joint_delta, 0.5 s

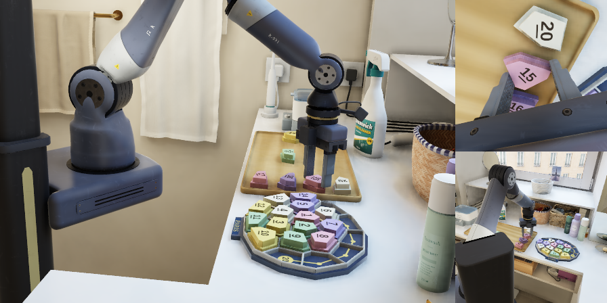R joints 59 43 82 0 55 -41, 308 -418 33, 0 -1 -100, -31 -95 0, 49. Torso joints 480. Base. Camera -629 -1000 414, 71 64 -29, 68 -74 4

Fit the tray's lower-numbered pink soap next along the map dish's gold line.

R512469478501553463495 B500500500
